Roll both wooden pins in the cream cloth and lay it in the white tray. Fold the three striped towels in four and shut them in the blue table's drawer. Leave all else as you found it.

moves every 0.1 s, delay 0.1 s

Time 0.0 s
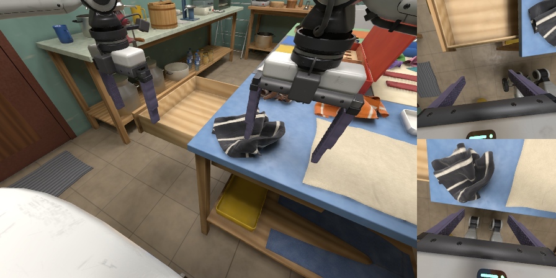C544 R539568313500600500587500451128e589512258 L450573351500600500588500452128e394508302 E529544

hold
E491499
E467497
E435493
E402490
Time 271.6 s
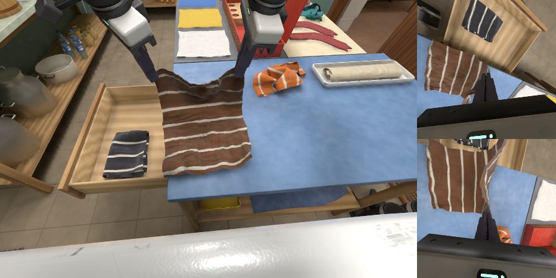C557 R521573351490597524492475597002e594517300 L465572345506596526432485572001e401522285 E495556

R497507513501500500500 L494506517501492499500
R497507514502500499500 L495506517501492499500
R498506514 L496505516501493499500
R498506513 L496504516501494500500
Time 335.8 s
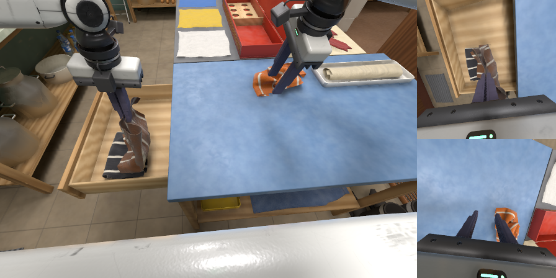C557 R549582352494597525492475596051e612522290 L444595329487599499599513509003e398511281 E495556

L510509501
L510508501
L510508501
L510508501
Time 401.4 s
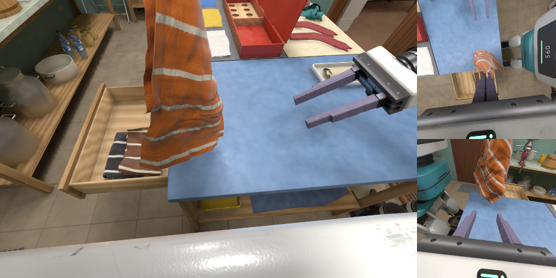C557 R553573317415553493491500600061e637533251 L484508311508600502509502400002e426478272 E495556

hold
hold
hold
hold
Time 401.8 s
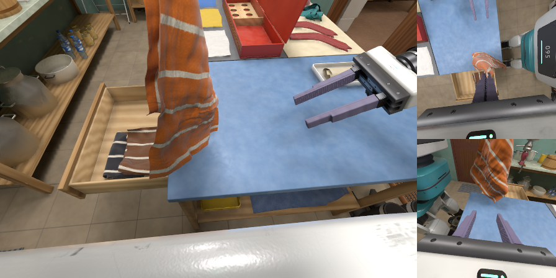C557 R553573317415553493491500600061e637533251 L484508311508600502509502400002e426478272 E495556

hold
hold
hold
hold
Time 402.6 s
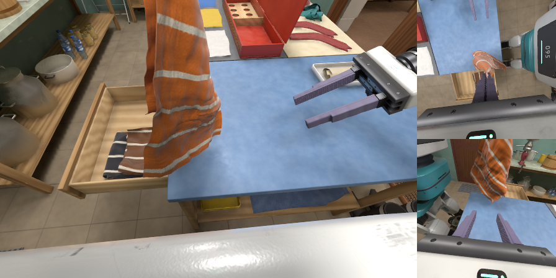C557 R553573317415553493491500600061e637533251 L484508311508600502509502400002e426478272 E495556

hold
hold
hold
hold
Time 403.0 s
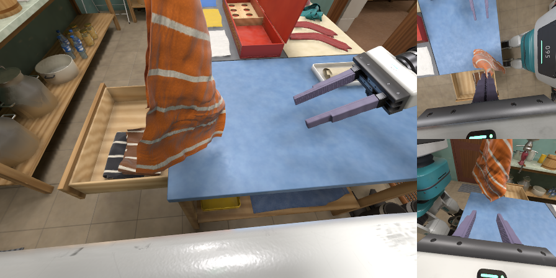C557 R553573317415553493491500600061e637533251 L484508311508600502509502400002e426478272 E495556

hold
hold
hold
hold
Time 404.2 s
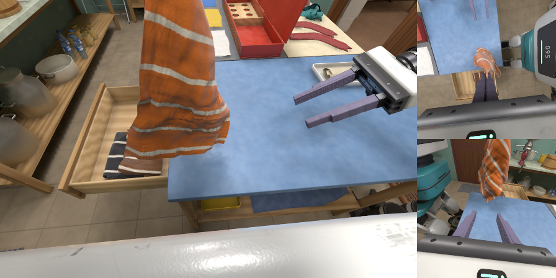C557 R553573317415553493491500600061e637533251 L484508311508600502509502400002e426478272 E495556

hold
hold
hold
hold
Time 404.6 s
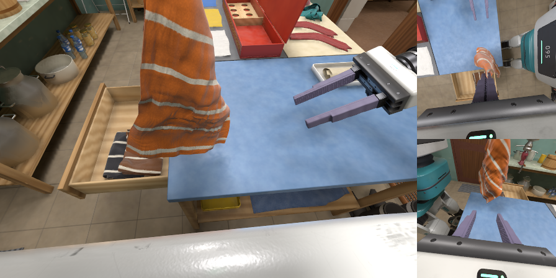C557 R553573317415553493491500600061e637533251 L484508311508600502509502400002e426478272 E495556

hold
hold
hold
hold
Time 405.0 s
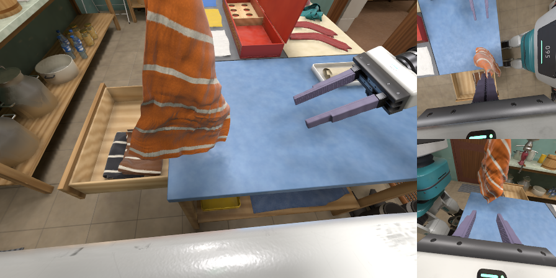C557 R553573317415553493491500600061e637533251 L484508311508600502509502400002e426478272 E495556

hold
hold
hold
hold
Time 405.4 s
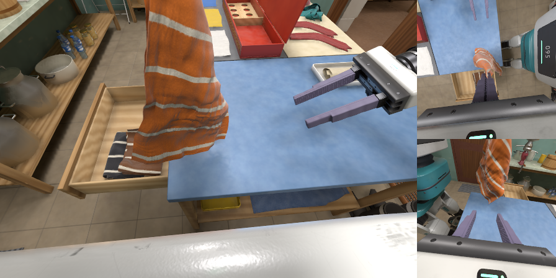C557 R553573317415553493491500600061e637533251 L484508311508600502509502400002e426478272 E495556

hold
hold
hold
hold
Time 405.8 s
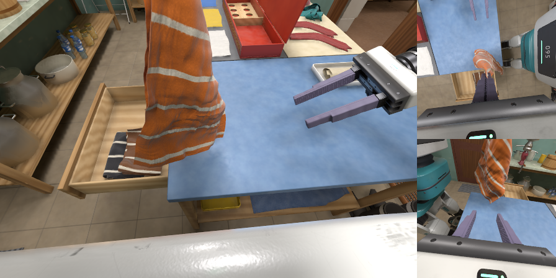C557 R553573317415553493491500600061e637533251 L484508311508600502509502400002e426478272 E495556

hold
hold
hold
hold
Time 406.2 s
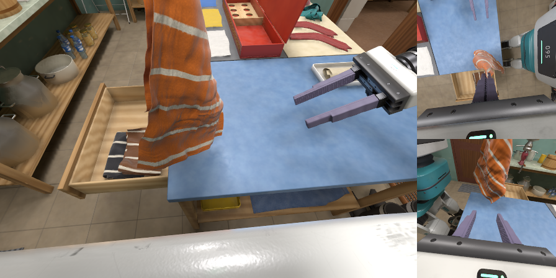C557 R553573317415553493491500600061e637533251 L484508311508600502509502400002e426478272 E495556

hold
hold
hold
hold
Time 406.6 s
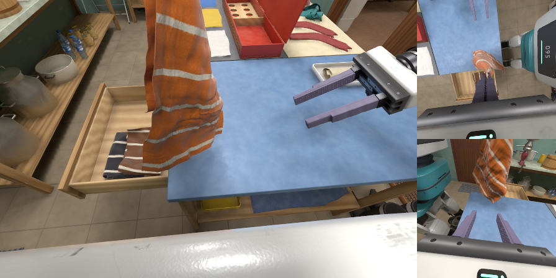C557 R553573317415553493491500600061e637533251 L484508311508600502509502400002e426478272 E495556

hold
hold
L500499500500498500500
R500501500 L500500500499495500500
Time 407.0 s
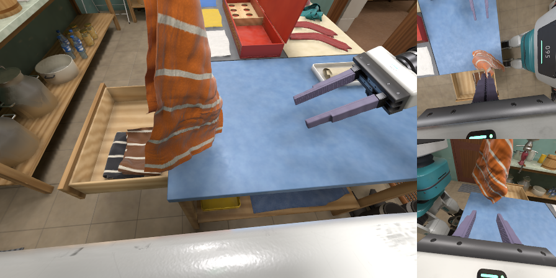C557 R553573317415553493491500600061e637533251 L484507311508600503510502401002e426478272 E495556

R499501500 L500500500499494500500
R499501500 L500500500500493500500
R499501500 L500500500500492500500
L500500500499492500500
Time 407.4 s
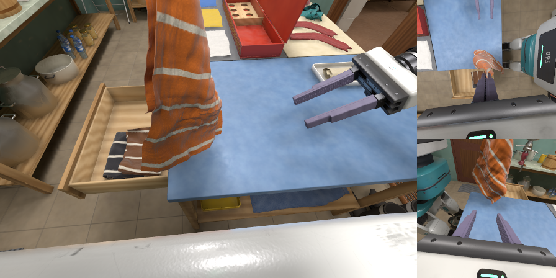C557 R553574317415553493491500600061e637533252 L484508311508600503520501402002e426478272 E495556

R500501500 L500500500499491499500
R499501500 L500500500499491499500
R499501500 L499500500499490500500
R499502500 L500500501499489500500
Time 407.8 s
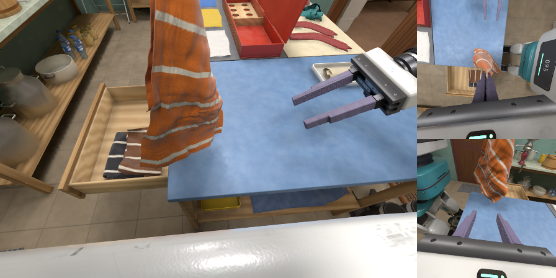C557 R553574317415553493491500600061e637533252 L484508311508600502533499406002e426477271 E495556

L500500501499488500500e501496495
R499501500 L500500500499488500500
R499501500500500501500 L500500499500488500500
R499502500 L500500500500488500500
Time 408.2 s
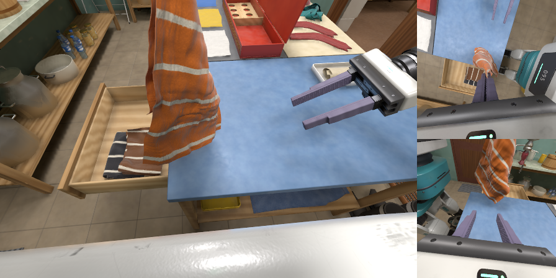C557 R552575317415552492491500600061e637533252 L484508312508600503551498414002e427476270 E495556

L499500501499487500500
R499501500 L500500501498486499500
R499502501 L500500500499486499500
R499502500 L500500500499486500500
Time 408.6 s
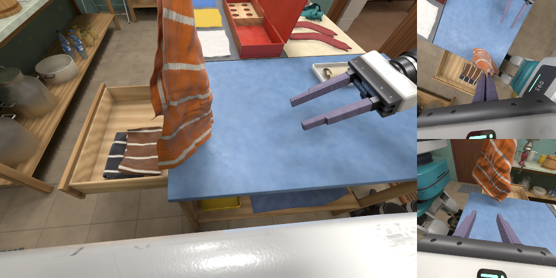C557 R552575317415552492491500600061e637533252 L484508312508600502566496425002e427475269 E495556

R499501500 L499500500499486500500
R499502500 L500500500499486500500e501496495
R498502500500500501500 L500500500499485500500
L500500500499485500500
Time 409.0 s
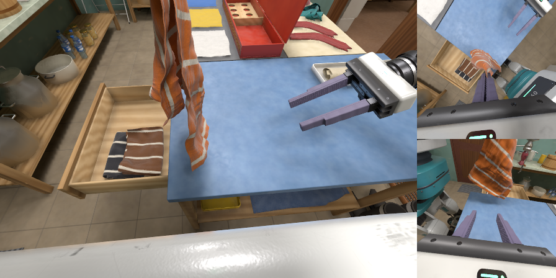C557 R552576317415552492491500600061e637534252 L484508312507600502581495441002e427474268 E495556

R499502501 L499500501499485500500
R499502501 L499500501499485499500
R499502500 L500500500499485499500
R499502500 L500500500499485500500e502496495
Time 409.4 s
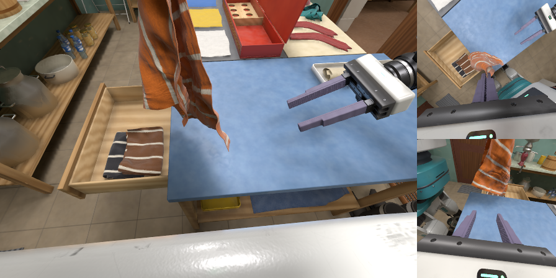C557 R551577317415551492491500600061e637534253 L484508312508600503593494465002e427473266 E495556

R499502500 L500500500499485500500
R499502500499500501500 L500500500499485500500
R498502500 L500501500499485500500
R498502500 L500501501499485499500
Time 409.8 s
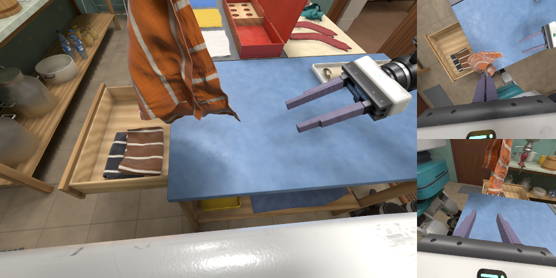C557 R550578317414551492491501600061e637534253 L484508312507600503599494487002e428472265 E495556

R499502500 L500500500499485499500
R499502500 L499500500499486500500e503496496
R499502500 L500500500499486500500
R499502500 L500500500499486500500
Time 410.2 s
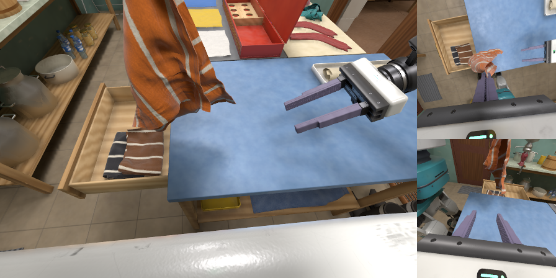C557 R550579317414551492491501600061e637534254 L484508312507600502600493507002e428471264 E495556

R498502500500500501500 L499500501499486500500
R498502500 L500500501499487499500
R499502500 L500500500499487499500
R499502500 L499500500499487500500
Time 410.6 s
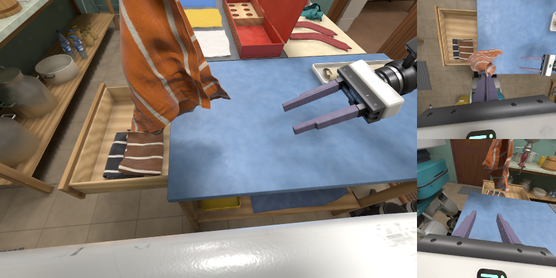C557 R549580317414550492491500600061e637534254 L484508312507600502596492528002e429470263 E495556

R499502500 L499500500499488500500e503496495
R499502500 L500501500499489500500
R499502500500500501500 L500501500499489500500
R498502500 L500500500499489500500
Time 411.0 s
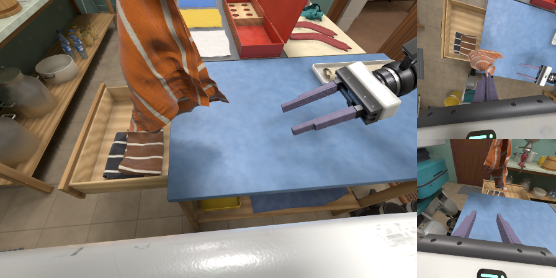C557 R549580317414550492491500600061e636534254 L483509312507600502589493545002e430469261 E495556

L500500500499490500500
R499501500 L500500500500491500500e497503504
R499502500 L500501500500491500500
R499502501 L499501500499492500500
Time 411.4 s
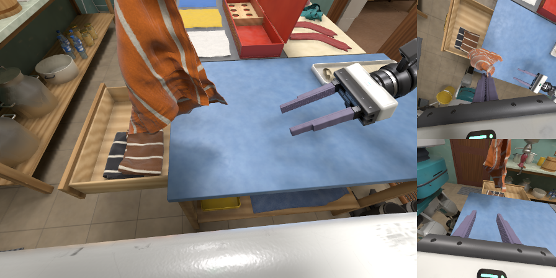C557 R548581317413549492491500600061e636534255 L483509312507600502580493559002e429470262 E495556

R499502500 L500500500499493499500
R499502500 L500500500500493500500
R499502500500500501500 L499501500500494500500
R499502500 L500501500499495500500
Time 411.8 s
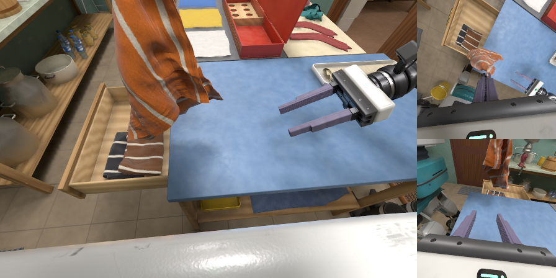C557 R548582317413549492491500600061e636535255 L483509312507600502574494567002e429469262 E495556

L500500501499496500500
R498501500 L500501501500496500500
R498501500 L500502500500497500500
R499501500 L500502500500498500500
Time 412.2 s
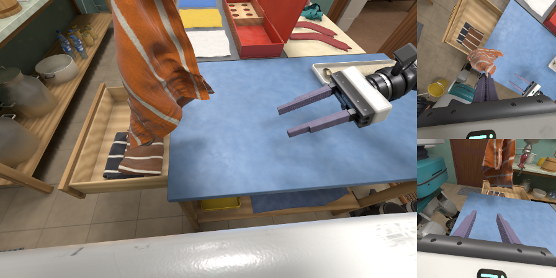C557 R547583317413548492491500600061e636535255 L483509313507600502570494571002e430469262 E495556

R499502500 L500504500500498500500
L500505500500498500500
R499501500 L500506500500498500500
R499501500500500501500 L500507500500498500500
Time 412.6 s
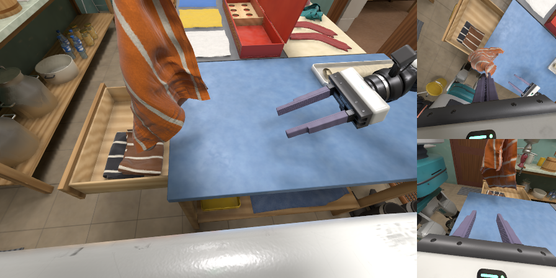C557 R547583317413548492491500600061e636535256 L483511313507600502568494573002e429469262 E495556

L500509500500498500500
R500501501 L500509500
R499501501 L500509500500498500500e494504504
R499501500 L500509500e493505505
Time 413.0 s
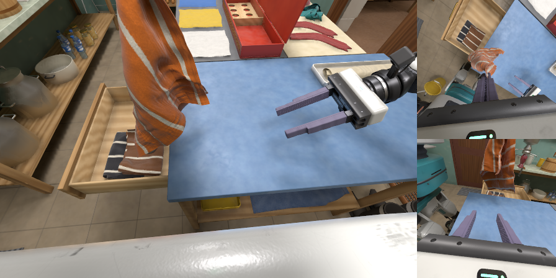C557 R546584317412547492491500600061e636535256 L483516313506600502566494575002e426471262 E495556

L500508500
R500501500 L500507500500499500500
R500501500 L500508500
R499501500 L500507500500499500500
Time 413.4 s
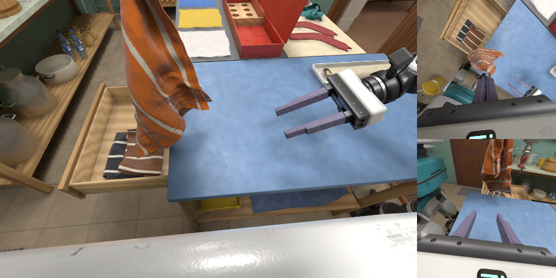C557 R546584317412547492491500600061e636535256 L483519313506600502565494576002e425472263 E495556

R499501500 L500505500
L500503500500499499500
L500502500
hold
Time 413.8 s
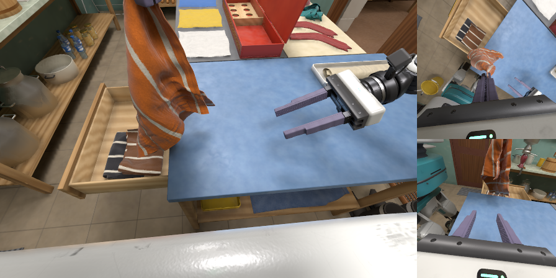C557 R546585317412547492491500600061e636535256 L483521313507600502564494577002e423472263 E495556

hold
hold
hold
hold
hold
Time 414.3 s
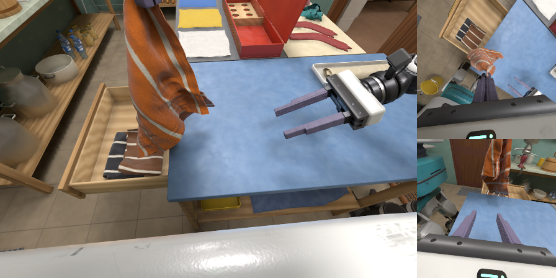C557 R546585317412547492491500600061e636535256 L483521313507600502564494577002e423472263 E495556

hold
hold
hold
hold
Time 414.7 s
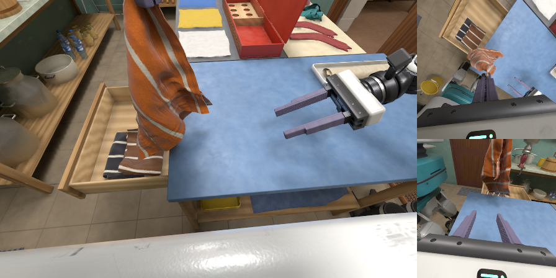C557 R546585317412547492491500600061e636535256 L483521313507600502564494577002e423472263 E495556

hold
hold
hold
hold
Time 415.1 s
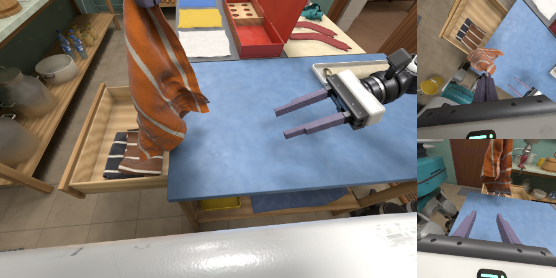C557 R546585317412547492491500600061e636535256 L483521313507600502564494577002e423472263 E495556

hold
hold
hold
hold
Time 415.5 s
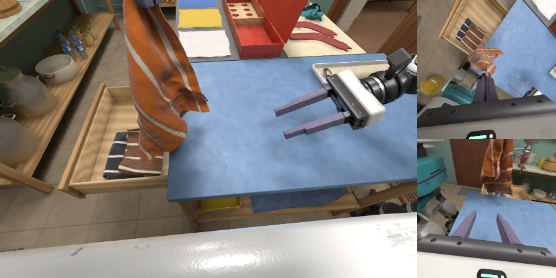C557 R546585317412547492491500600061e636535256 L483521313507600502564494577002e423472263 E495556

hold
hold
hold
hold
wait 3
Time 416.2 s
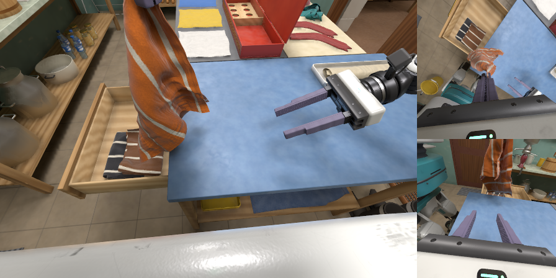C557 R546585317412547492491500600061e636535256 L483521313507600502564494577002e423472263 E495556

hold
hold
hold
hold
